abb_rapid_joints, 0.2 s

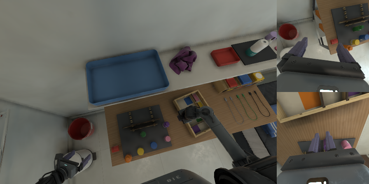R joints -23 29 3 96 -59 -58 -29, 246 -366 130, 0 -1 -100, -100 -4 0, 21. L joints -37 95 -41 129 13 -17 -117, 213 335 281, 38 -32 -87, -48 -87 11, 94. Torso joints 708. Base. Head -17 69. Camera 214 -16 1035, 35 -11 -93, -29 -96 0
T_ROB_R: MoveAbsJ [-23.2,28.8,2.9,96.5,-58.6,-57.6,-29.0], vmax, fine, tool0;
T_ROB_R: g_MoveTo 20.7;
T_ROB_L: MoveAbsJ [-37.1,95.2,-41.0,128.9,13.3,-16.5,-116.9], vmax, fine, tool0;
T_ROB_L: g_MoveTo 94.0;
Set_torso [708.1];
Set_base [0.0,0.0,0.0];
Set_head [-17.0,68.8];

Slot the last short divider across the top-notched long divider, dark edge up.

T_ROB_R: MoveAbsJ [-22.7,23.9,-1.7,99.9,-55.8,-63.9,-27.2], vmax, fine, tool0;
T_ROB_L: MoveAbsJ [-37.1,95.0,-41.0,128.7,13.1,-16.5,-117.0], vmax, fine, tool0;
Set_head [-16.9,68.8];
